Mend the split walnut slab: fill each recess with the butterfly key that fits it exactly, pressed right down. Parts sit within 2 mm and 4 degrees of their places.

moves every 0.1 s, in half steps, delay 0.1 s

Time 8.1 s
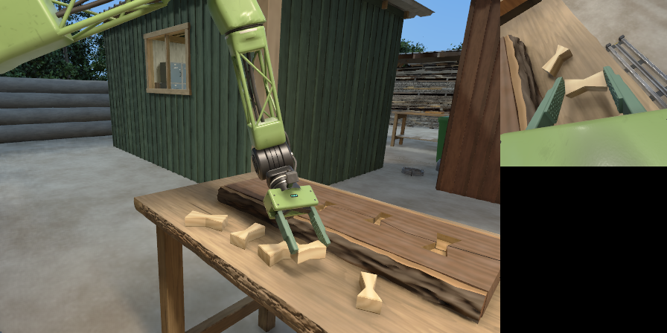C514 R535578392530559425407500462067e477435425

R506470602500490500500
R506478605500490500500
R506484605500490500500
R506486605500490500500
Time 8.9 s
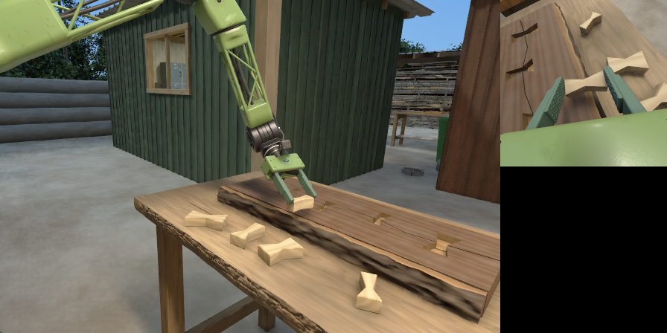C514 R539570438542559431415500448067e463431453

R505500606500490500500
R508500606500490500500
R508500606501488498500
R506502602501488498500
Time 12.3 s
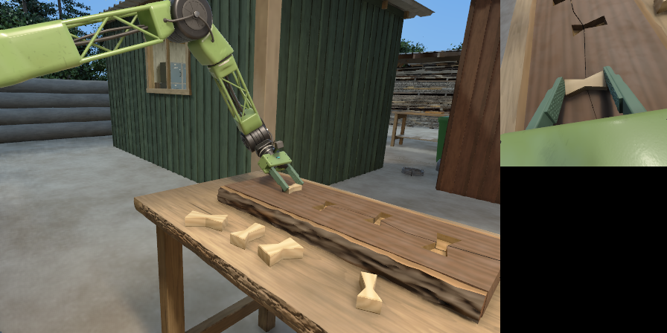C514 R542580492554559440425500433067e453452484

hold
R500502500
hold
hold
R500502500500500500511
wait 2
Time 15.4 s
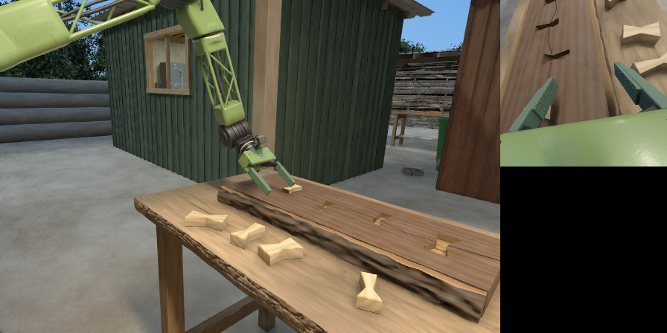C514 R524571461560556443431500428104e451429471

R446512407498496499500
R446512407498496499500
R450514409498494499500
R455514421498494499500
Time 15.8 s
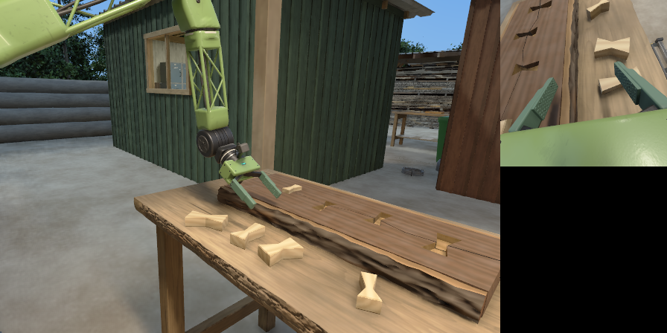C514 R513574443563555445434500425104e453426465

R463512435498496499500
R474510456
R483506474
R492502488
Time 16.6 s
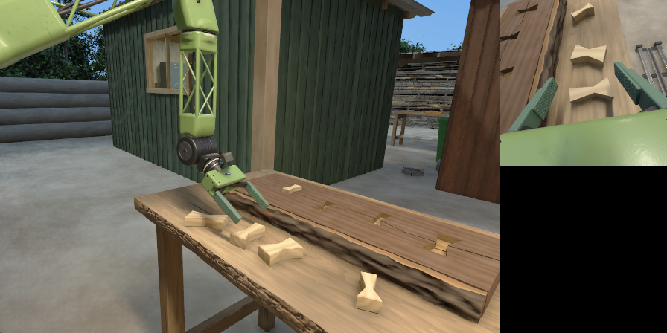C514 R505576429565554446436500423104e457427459

R500536500
R503546500
R500546500
R498540499
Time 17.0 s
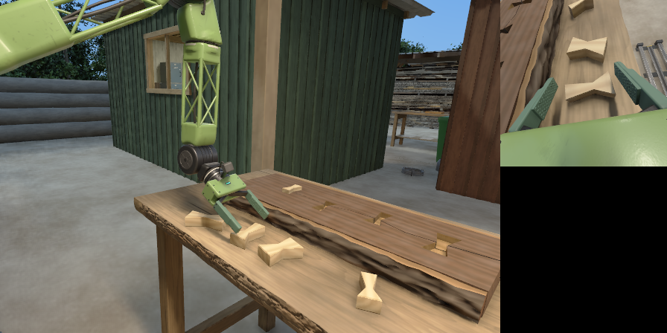C514 R505584429565554446436500423104e460433461

R500528500
R500514500
hold
hold
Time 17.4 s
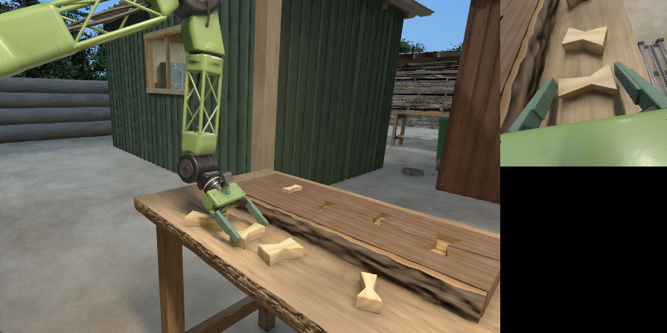C514 R505590429565554446436500423104e463440462

hold
R500500500500500500460
R500500500500500500460
R500500500500500500460
R500500500500500500460
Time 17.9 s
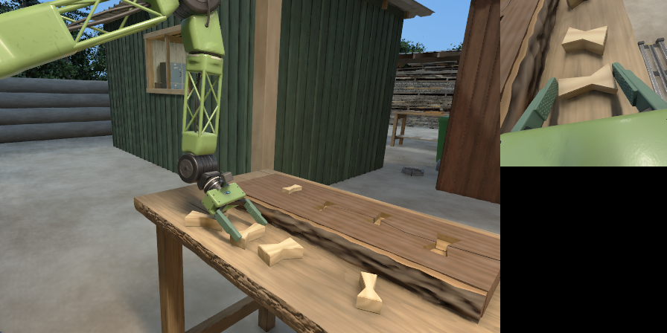C514 R505590429565554446436500423094e463440462

R500500500500500500490
R500498500500500500490
R500498500500500500490
R500500500
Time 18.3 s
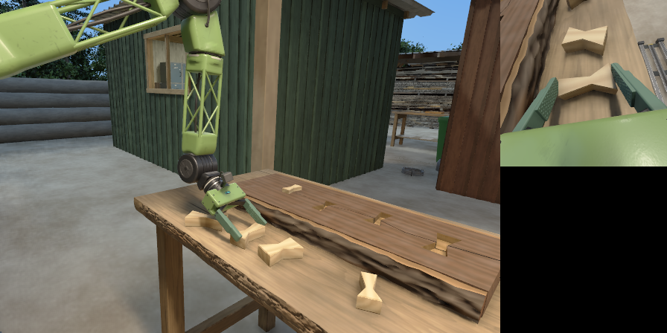C514 R505589429565554446436500423093e463440462

hold
hold
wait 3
R503484500
R510466500
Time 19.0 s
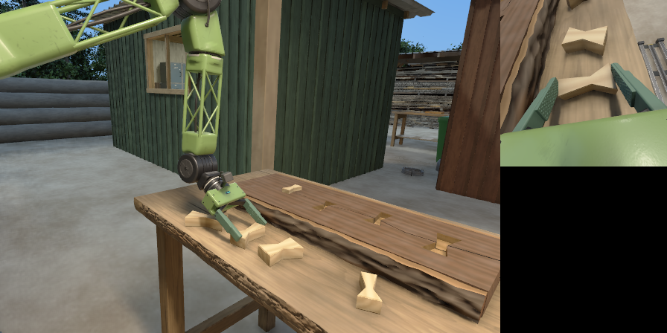C514 R506588429565554446436500423093e462439462

R529446502
R551438507500502500500
R569442509
R582452509498504499500
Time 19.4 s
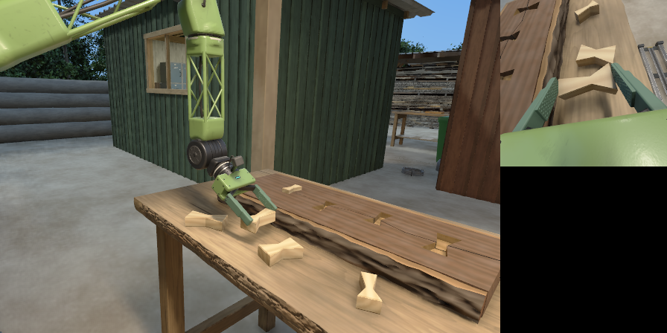C514 R514577430564554446435500424093e460430458

R591462511
R594470510500504500500
R594476510501504498500
R598482511501504498500
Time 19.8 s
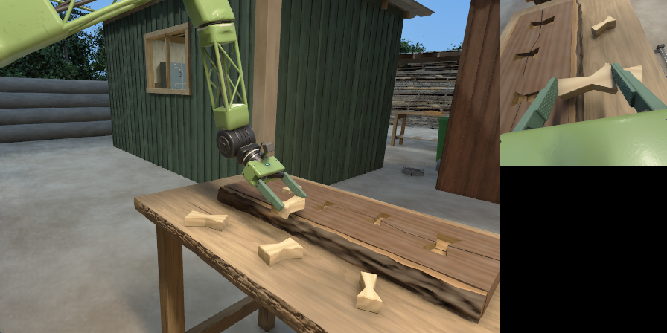C514 R537569432562554443432500426093e462426450

R598488511500504500500
R598492511500504500500
R598494511501504498500
R598498511501504498500
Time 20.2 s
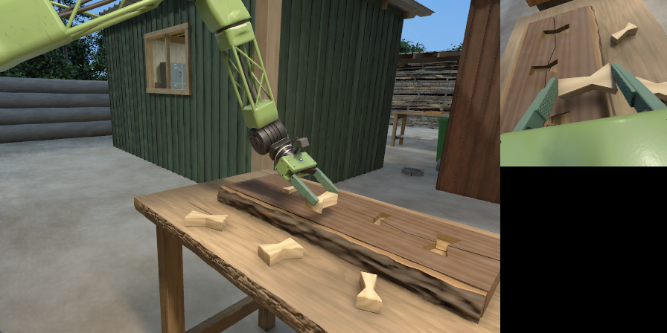C514 R556567434560554441430500429093e466431447

R597504513498504499500
R597506513498504499500
R595512512501504498500
R591518511501504498500
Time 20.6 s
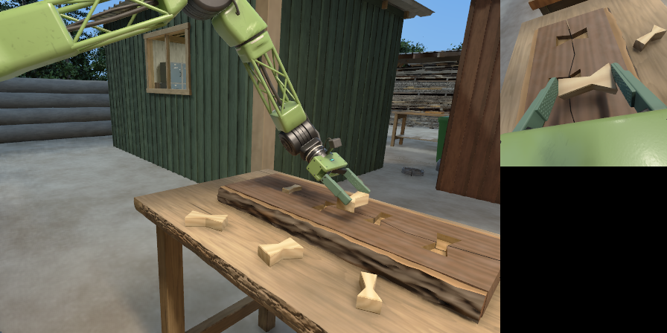C514 R580568437557554438426500432093e475446445

R578524511
R559526509
R535524505498500499500
R518524504
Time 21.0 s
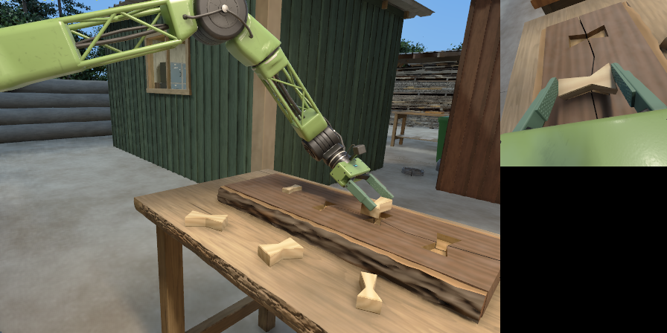C514 R593572438556554438426500433093e479457445

R506514502
hold
hold
R500502500
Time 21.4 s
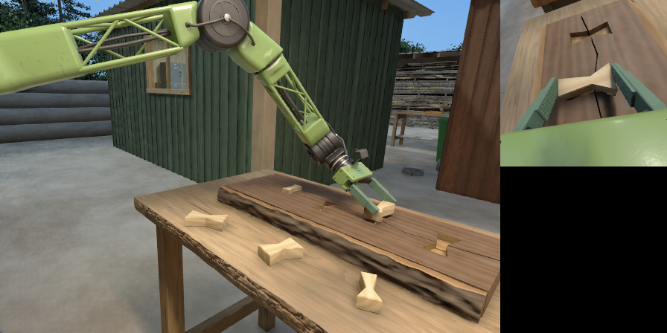C514 R594574439556554437426500433093e481462445

hold
hold
R500502500
R500504500
R499508502
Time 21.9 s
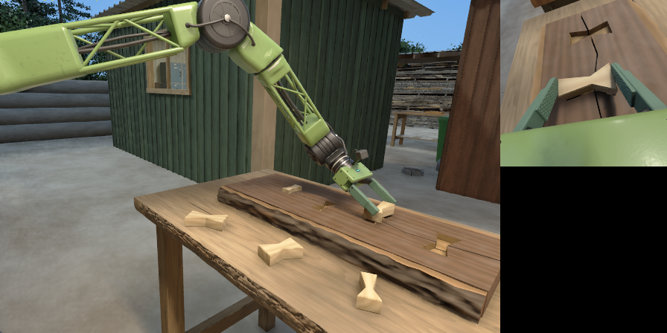C514 R594575439556554437426500433093e481462445

R499510502
R500510500
R500512500
R500516500
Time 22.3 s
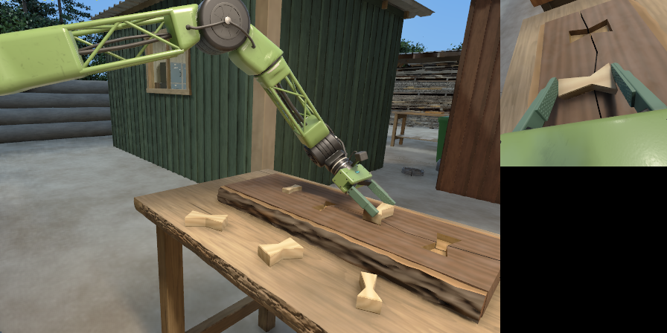C514 R594576439556554437426499433093e481463446

R500522500
R502502501500500500500
R502500501502500501500
hold
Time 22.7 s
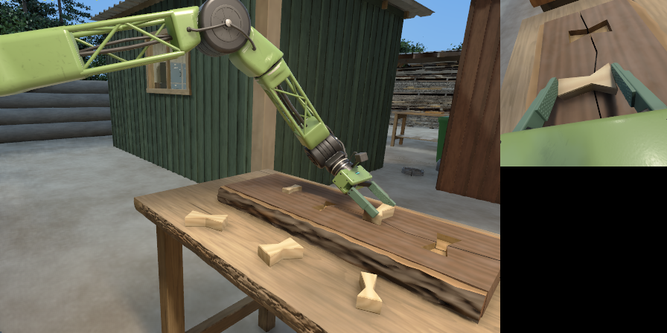C514 R594577439556553436425499433093e481464446

R499498502
hold
hold
R500500503503500500500
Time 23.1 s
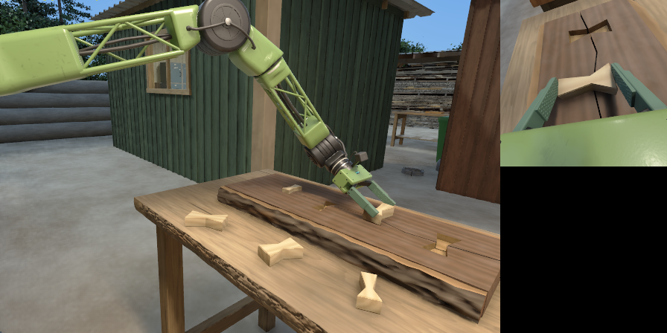C514 R594576439556553437425499433093e481464446

hold
R499498502
hold
hold
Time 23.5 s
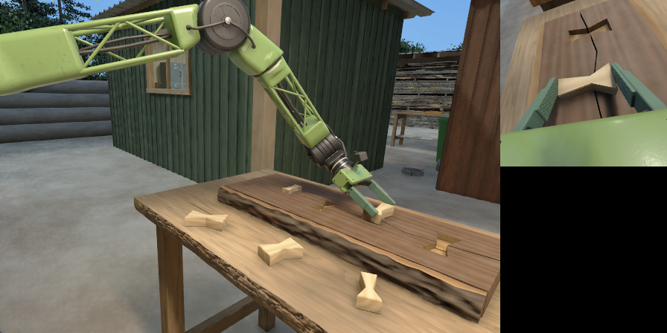C514 R594576439556554437425500433093e481463446

hold
hold
hold
R501500498
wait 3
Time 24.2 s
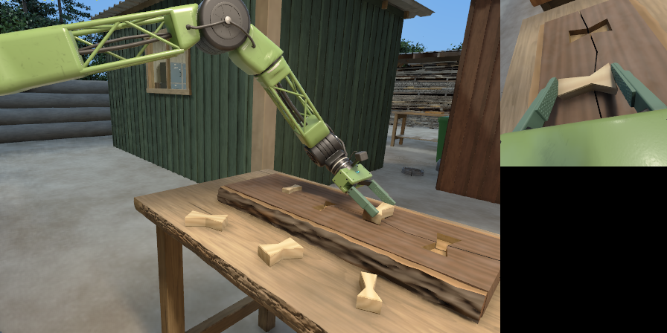C514 R594576439556554437425500433093e481463446

R497488500
R492476507
R479470524
R466472540
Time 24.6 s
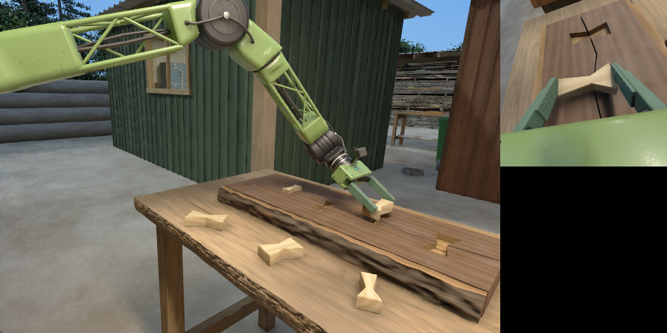C514 R592572441556554437425500433093e479459447

R462478541
R467488535500500500500
R477496525
R485498516
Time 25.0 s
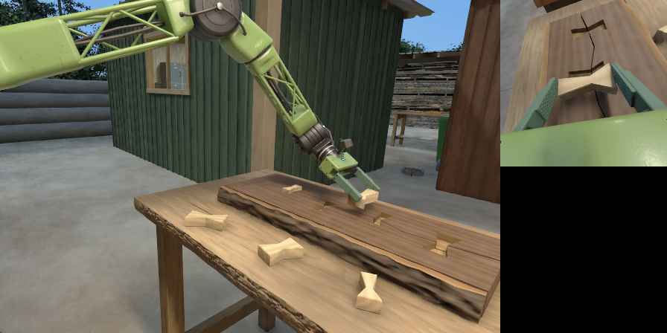C514 R585569449556554437426500433093e475454452

R492498507
R499500502
hold
hold
R506500492
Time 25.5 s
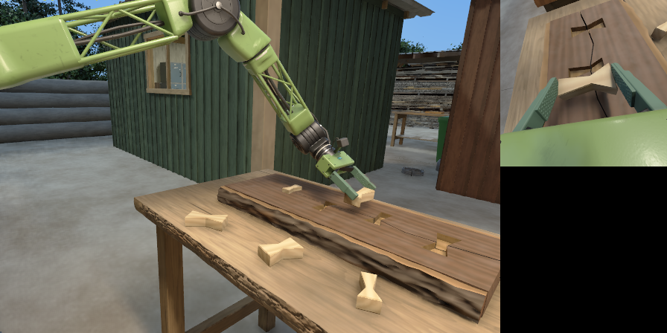C514 R584569450556554437426500433093e474454453

R516502482
R530506468
R538510459
R535516462
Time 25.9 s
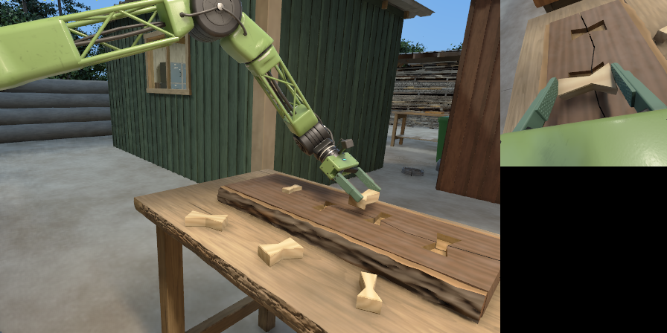C514 R589569445556554437425500433093e478457448

R529522470500498497500
R518522484
R506516492500500500500
R501508498
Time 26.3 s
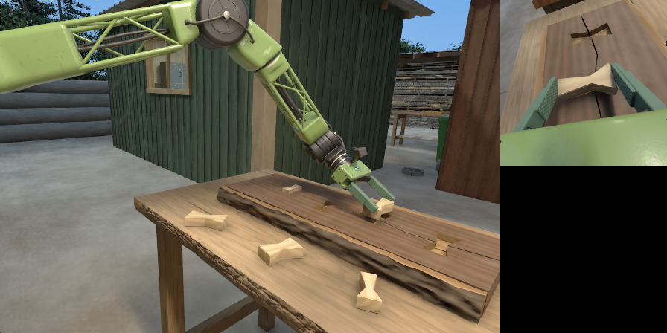C514 R594574439557553438426501433093e480461446

hold
hold
hold
hold
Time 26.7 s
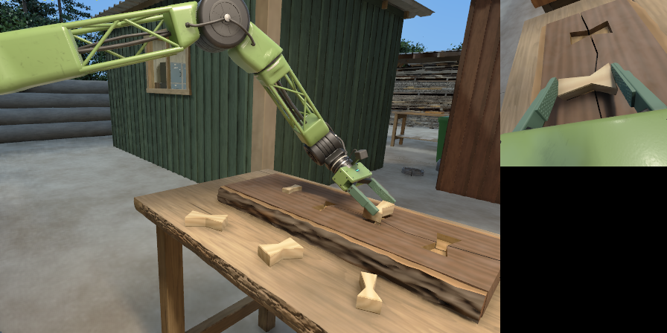C514 R594575439557554438426501433093e481462445

R500504500
R500508500
R500510500
R500510500
R500510500
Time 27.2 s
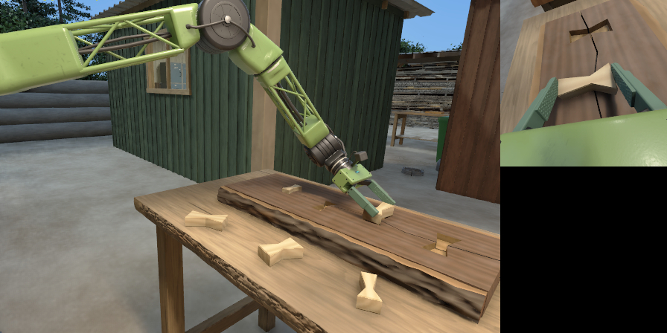C514 R594576439557554437426501433093e481463446

R500514500
R500520500
R500524500
R500502500502500501500
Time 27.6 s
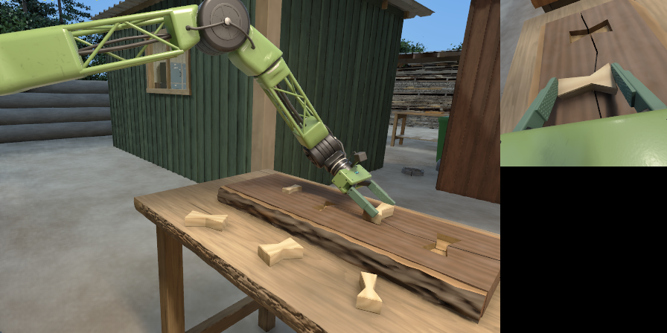C514 R594576439557552437426500433093e481464446

hold
hold
hold
hold
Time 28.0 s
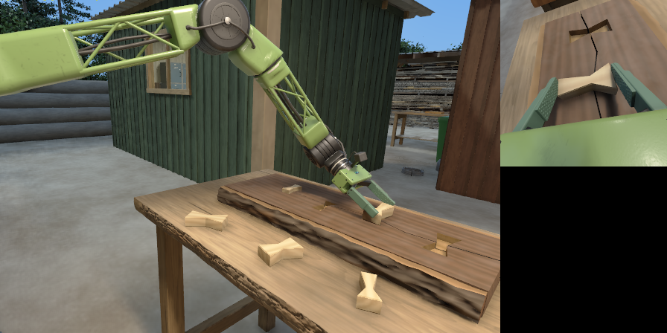C514 R594576439557553437426500433093e481463446

hold
R500500500
R500498500
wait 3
R500498500
R500494500
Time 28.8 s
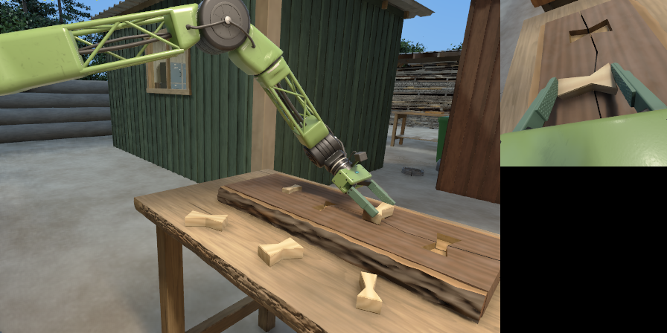C514 R594576439557553437426500433093e481463446

R499496502
R499504502
R500510500
R500512500
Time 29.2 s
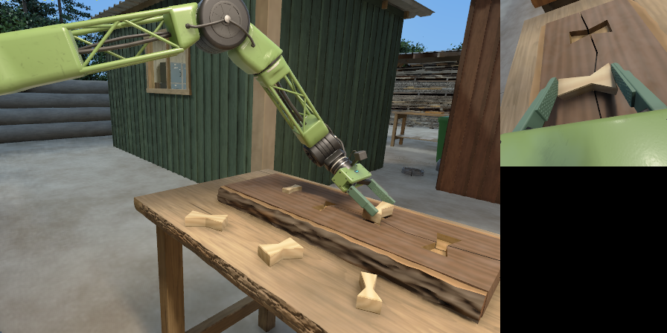C514 R594576439557553437426500433093e481463446

R500512500
R500518500502500501500
R500522500
R500502500500500500500
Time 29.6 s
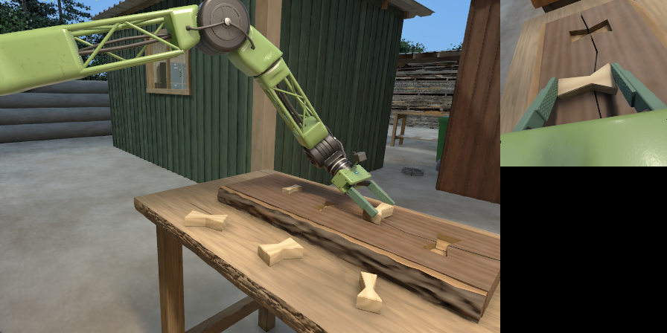C514 R594576439557552437426500433093e481464446

R501502498502500501500
hold
hold
hold
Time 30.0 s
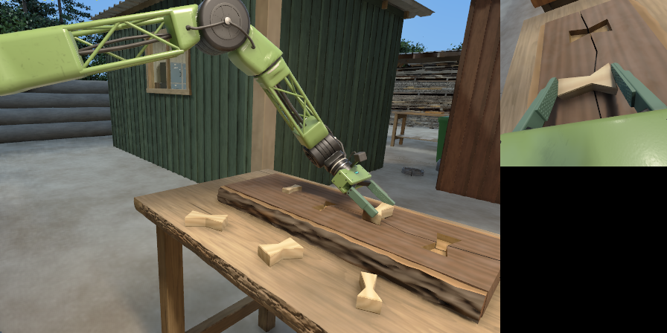C514 R594576439557553437426500433093e481463446

hold
R502500501503500500500
hold
R500498500
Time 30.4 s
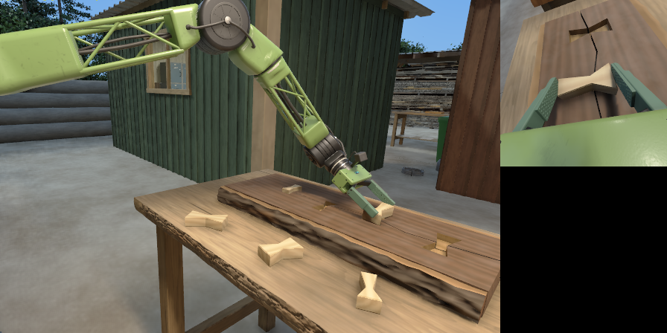C514 R594576439557554438426501433093e481463446

hold
hold
hold
R500498500497500498500
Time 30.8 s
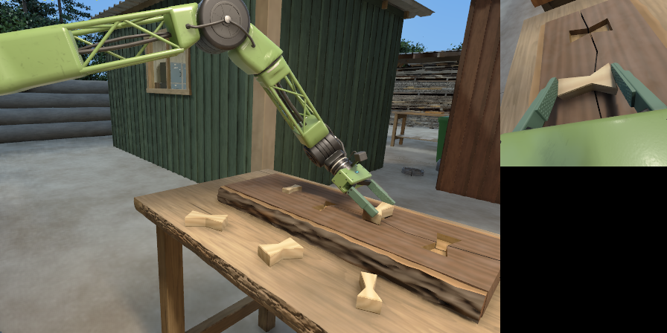C514 R594576439557554438426501433093e481462446

R501496498492500494500
R501496498492502494500
R501496498494502495500
hold
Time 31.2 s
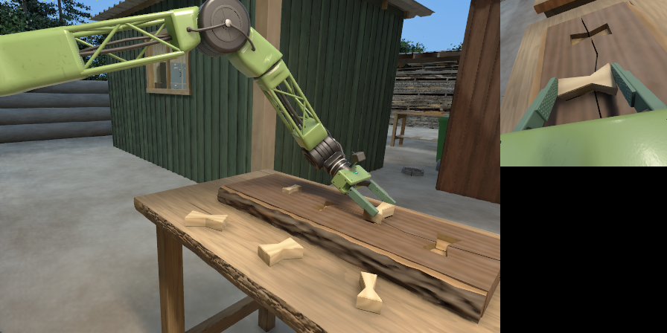C514 R594575439558549435425501434093e481464447

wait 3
R500502500
R498506499
R498510499
R500512500
